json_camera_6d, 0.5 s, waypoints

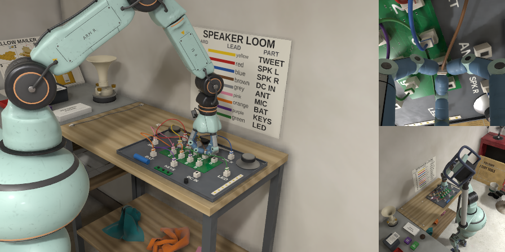R 57 94 1256, -2 92 39, 100 3 -2, 12, tips 0 -13 133, 13 8 133, -12 7 133. Base. Camera 603, 2 -92 -39
{"arm": {"position": [0.057, 0.094, 1.256], "rotation": [0.030, -0.386, 0.922, 0.999, 0.034, -0.018], "gripper": 0.012, "thumb": [0.000, -0.013, 0.133], "index": [0.013, 0.008, 0.133], "middle": [-0.012, 0.007, 0.133]}, "base": [0.000, 0.000, 0.000]}

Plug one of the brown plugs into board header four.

{"arm": {"position": [0.057, 0.094, 1.256], "rotation": [0.030, -0.386, 0.922, 0.999, 0.034, -0.018], "gripper": 0.000, "thumb": [0.000, -0.005, 0.128], "index": [0.002, 0.001, 0.126], "middle": [-0.002, 0.001, 0.126]}, "base": [0.000, 0.000, 0.000]}
